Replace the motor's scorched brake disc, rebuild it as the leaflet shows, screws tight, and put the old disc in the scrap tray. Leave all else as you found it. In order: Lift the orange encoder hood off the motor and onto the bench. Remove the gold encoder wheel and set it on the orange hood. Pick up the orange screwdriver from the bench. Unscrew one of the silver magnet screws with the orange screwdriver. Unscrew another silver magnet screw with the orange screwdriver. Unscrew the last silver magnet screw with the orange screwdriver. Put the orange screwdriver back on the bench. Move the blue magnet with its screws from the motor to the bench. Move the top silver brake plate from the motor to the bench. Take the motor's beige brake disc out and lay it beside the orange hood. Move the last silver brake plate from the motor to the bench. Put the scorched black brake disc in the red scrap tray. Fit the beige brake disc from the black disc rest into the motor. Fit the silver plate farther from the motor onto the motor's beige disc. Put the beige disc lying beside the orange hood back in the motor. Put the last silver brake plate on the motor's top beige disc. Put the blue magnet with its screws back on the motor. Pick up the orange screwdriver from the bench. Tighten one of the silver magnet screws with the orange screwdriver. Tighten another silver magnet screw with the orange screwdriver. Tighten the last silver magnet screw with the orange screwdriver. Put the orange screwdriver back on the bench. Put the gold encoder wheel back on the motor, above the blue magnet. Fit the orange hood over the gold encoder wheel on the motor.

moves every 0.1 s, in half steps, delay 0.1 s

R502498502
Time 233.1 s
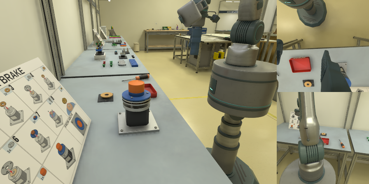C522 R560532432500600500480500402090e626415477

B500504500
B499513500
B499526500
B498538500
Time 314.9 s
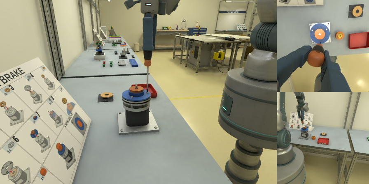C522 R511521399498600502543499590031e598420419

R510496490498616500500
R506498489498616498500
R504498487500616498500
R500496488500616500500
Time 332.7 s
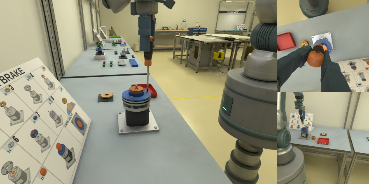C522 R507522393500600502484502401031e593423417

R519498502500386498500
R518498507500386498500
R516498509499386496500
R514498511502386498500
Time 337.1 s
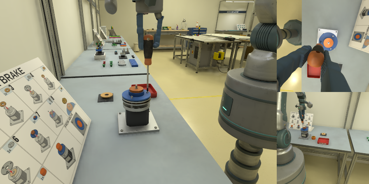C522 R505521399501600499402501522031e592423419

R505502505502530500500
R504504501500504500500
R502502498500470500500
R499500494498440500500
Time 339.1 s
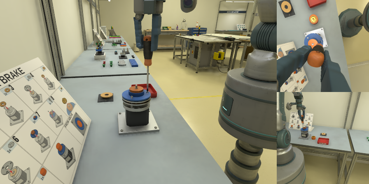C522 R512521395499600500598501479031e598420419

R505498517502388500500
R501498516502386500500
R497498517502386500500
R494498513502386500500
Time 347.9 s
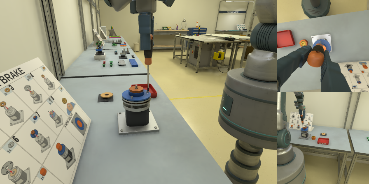C522 R506520394502600500451501413031e592424417

R497496517502616502500
R500498518502616502500
R503498518502616502500
R505496517502612500500
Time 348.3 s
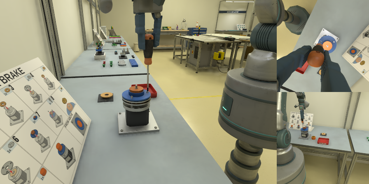C522 R504520397501600500402501483031e592424419

R507496513500588500500
R508498509502558500500
R507500505502528500500
R502502502500504500500
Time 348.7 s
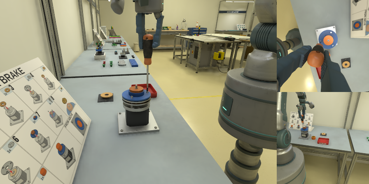C522 R505521399501600500408501540031e592423419

R500502498500470500500
R499500494500438500500
R498498490498412500500
R500498488498394498500
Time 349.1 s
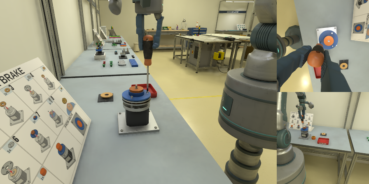C522 R505521398501600500400501510031e591424419

R503498485498388498500
R509498484498386500500
R512498487498386498500
R512498489498388498500
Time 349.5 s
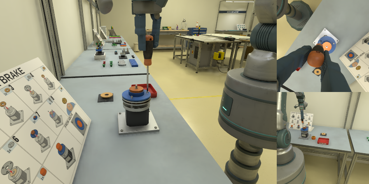C522 R505521395500600502428501431031e592424417

R515498493497388496500
R517498495497386496500
R520498498499386496500
R521498502500386498500
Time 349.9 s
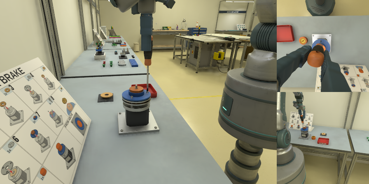C522 R508521393500600502506502400031e594422417

R520498506499386496500
R516498509499386496500
R514498511501388496500
R515498513502388498500
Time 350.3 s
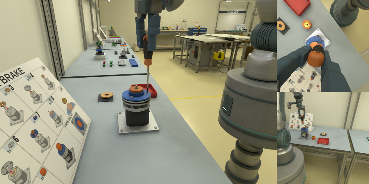C522 R511521394499600500580501440031e597421418

R511498516502386498500
R507498517502386498500
R503498518502386500500
R502498518502386500500
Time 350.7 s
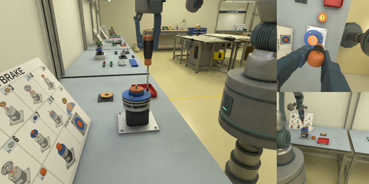C522 R512521397499600499598501522031e599420420

R497498517502386500500
R494498513502386500500
R492498512500386500500
R492500510500394502500
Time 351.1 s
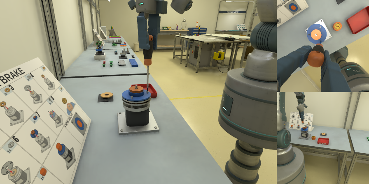C522 R511521400500600499546501589031e597421420

R495500507500434502500
hold
hold
hold
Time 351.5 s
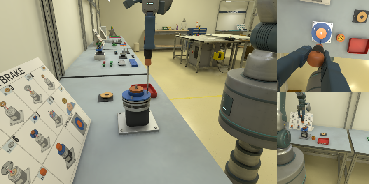C522 R510521401500600499507501600031e597421421

R502496502
R504492501500508500500
R510492498500550500500
R513494493500594502500
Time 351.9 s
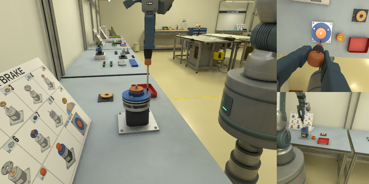C522 R510520400500600499523501597031e597420421

R514494489502612502500
R512496487500616500500
R508498488498616498500
R506498487498616498500
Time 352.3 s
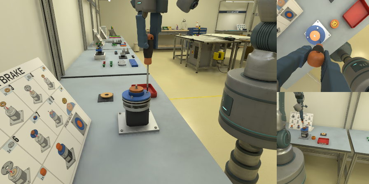C522 R512520398499600500589501545031e599420420

R501496485500616500500
R499496486500616502500
R496496489498614502500
R492496489498614502500
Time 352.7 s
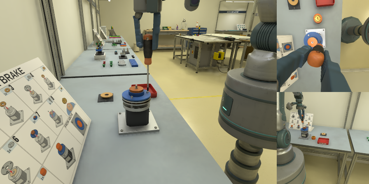C522 R512520394499600501591501460031e598421418

R490498492500616500500
R489498496500616500500
R485496499500616502500
R486496503500616502500
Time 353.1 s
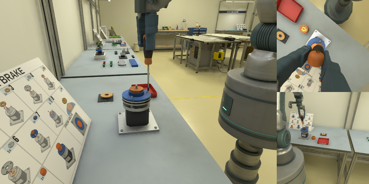C522 R508520393501600501527501404031e594422417

R489498506500610502500
R491498508500596502500
R495500505500558502500
R500504502500520502500
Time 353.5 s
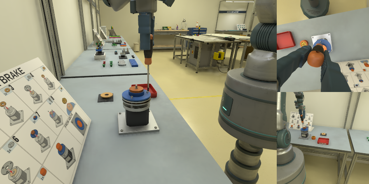C522 R506520394501600501460501408031e592423417

hold
hold
hold
R506498499498470498500
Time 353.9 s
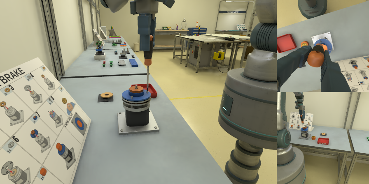C522 R506521394500600501460501409031e592423417

R509498496498438498500
R514498497498422500500
R502496502498498500490
R499496504500530500490
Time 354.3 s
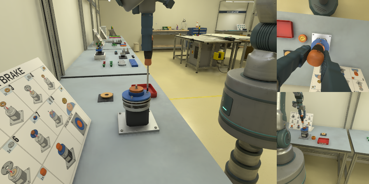C522 R507521393499600501487501401033e593423417

R499498504500512498490
R502498502
hold
hold
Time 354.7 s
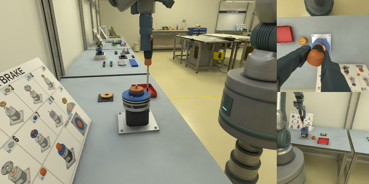C522 R506521393500600500482501402032e593423417

R503498504502526500500
R499498506502564500500
R498500509502586500500
R496500511502590498500
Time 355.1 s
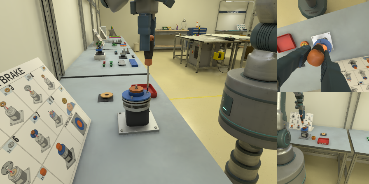C522 R506521394500600501445501417032e592423417

R498500513502592498500
R499500515502592498500
R503498516502590500500
R505498515502590500500
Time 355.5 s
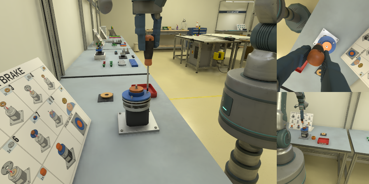C522 R504521396501600500404501471032e591424418

R505500507502538498500
R505500495502452498500
R506500487502400498500
R507500486502384498500
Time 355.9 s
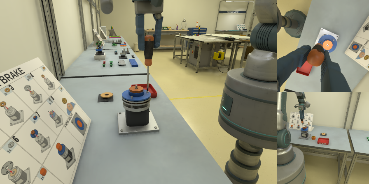C522 R505521396501600501410501455032e591424418

R512500489500382498500
R515498493498384498500
R515500495500384498500
R516500497500384498500
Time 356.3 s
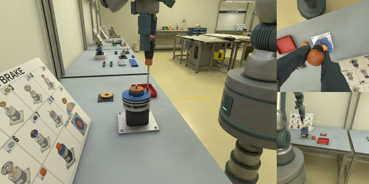C522 R507521393500600501477501403032e593423417

R516500499500384498500
R519500502500384500500
R517500505500386500500
R516500509500386500500
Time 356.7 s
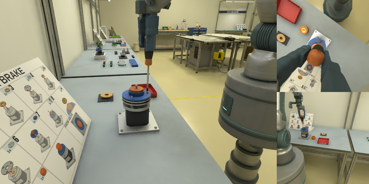C522 R511521393499600501560502420032e596421417

R510500508500414498500
R505500505500462498500
hold
hold
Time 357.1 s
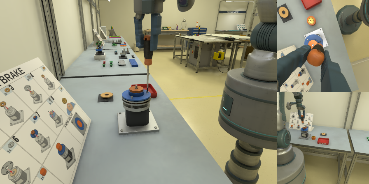C522 R511521394499600501586501448032e597421418

R504498501
R502494502
R502488502
R502486502
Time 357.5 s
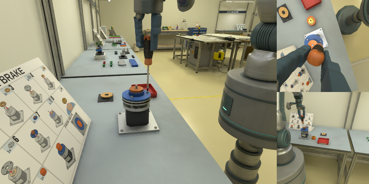C522 R511520394499600501586501448032e598421418

R502488502500508502500
R498492498500544502500
R493494497500586500500
R488496502500604500500
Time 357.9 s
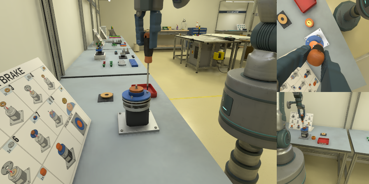C522 R511519393500600502563501423032e597421418

R484496511500606502500
R478498525500606502500
R472496532500606502500
R463496538500606502500
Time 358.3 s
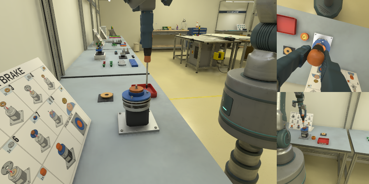C522 R505519398501600501487501401032e592423418

R456498537502606502500
R451498530502606502500
R449498522502606502500
R456496515500606502500
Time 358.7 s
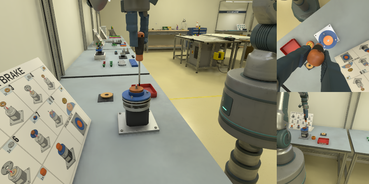C522 R494519404502600501419502441032e584428420

R465496507500606502500
R478498504502606502500
R491500506502606502500
R502502510502606502500
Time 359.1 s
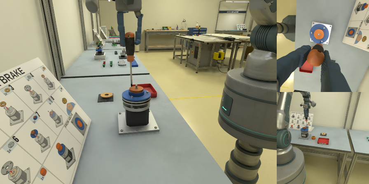C522 R488519405502600500402502518032e579431420

R511502512500606500500
R514502511500606500500
R514500509502600500500
R509500506502562498500
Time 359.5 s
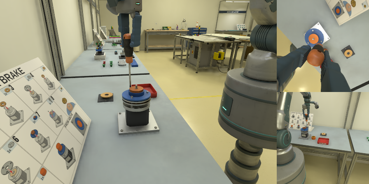C522 R490520407500600499444501583032e581430421

R505502503
R502506502500502500500
R502506502
hold
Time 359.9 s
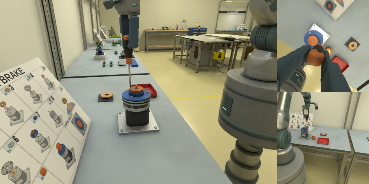C522 R491521407501600499452502588032e581430422

R502504502500500500500
hold
hold
R504490501
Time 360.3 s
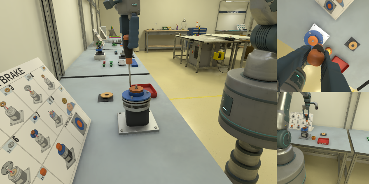C522 R491521407501600499452502588032e581430422

R504476501
R504462501
R506458497
R514460477
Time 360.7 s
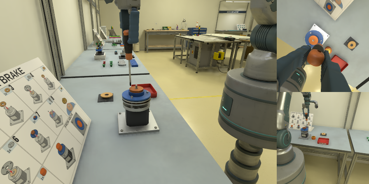C522 R491515407501600499452501588032e583429422

R521466461
R517478470
hold
hold
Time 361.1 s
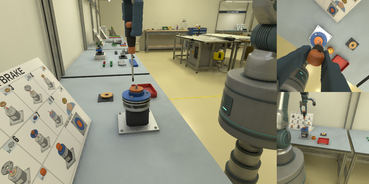C522 R494511401501600499452501588032e585427420

R503498504
hold
R504496501500502500500
hold
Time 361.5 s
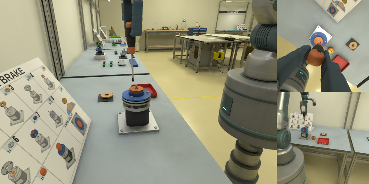C522 R494511401501600499452502588032e585427420

hold
R498504513
R493510526498498502500
R490520533
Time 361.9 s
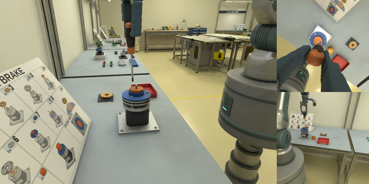C522 R492512404501600498452502588032e584428421

R492528530499500504500
R496532519
R502532508
R502524502
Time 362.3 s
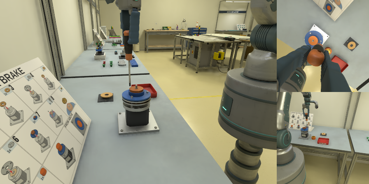C522 R491520408499600498452501588032e583429422

R502516502
R502506502
hold
hold
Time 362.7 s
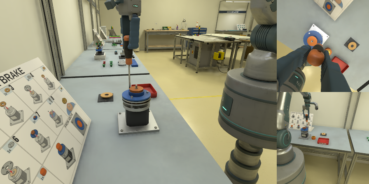C522 R491522408499600498452501588032e582429422

R498500498500468498500
R495502497500434498500
R493502493500412500500
R494502491498400500500
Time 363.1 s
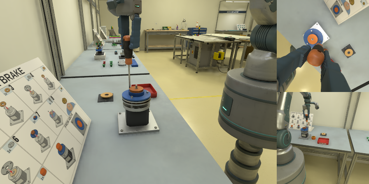C522 R489522407500600498420501561032e580430421

R496500489498392500500
R498500488498392500500
R499500486498392500500
R503500485498392498500
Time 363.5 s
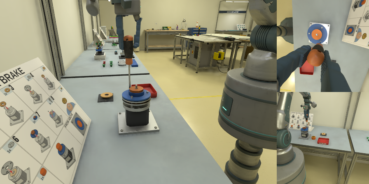C522 R487522404501600499401501484032e578432420

R506500487498392498500
R510500488498392498500
R512500489498392500500
R515500491500392500500
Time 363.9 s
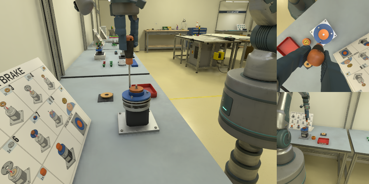C522 R488522401501600500445501417032e578432418

R517500493500390498500
R518500497500390498500
R518500500500392498500
R519500502500392498500
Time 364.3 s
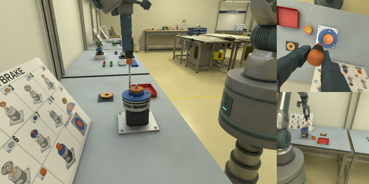C522 R492522399501600501524501403032e581430418

R517500505500392498500
R518500509500392498500
R516502511500392498500
R513502514500392500500
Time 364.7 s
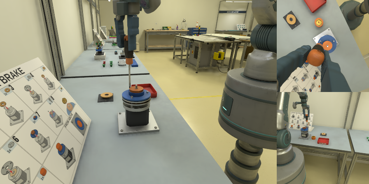C522 R495522401499600502587501451032e584428418

R511502514500392500500
R507502517502392500500
R503502518502392500500
R502502518500392500500
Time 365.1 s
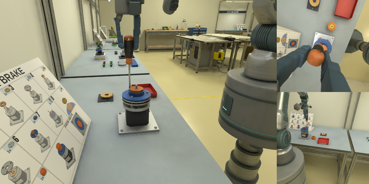C522 R496522404498600501595502531032e586427420

R497502517500392500500
R494502513502394500500
R492502512502394502500
R492502510500400502500
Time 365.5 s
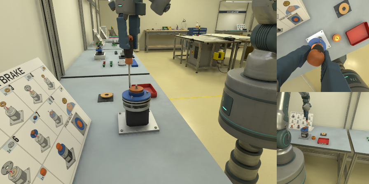C522 R494522407499600500542501591032e585427421

R495502507500438502500
R500502502500478502500
hold
hold
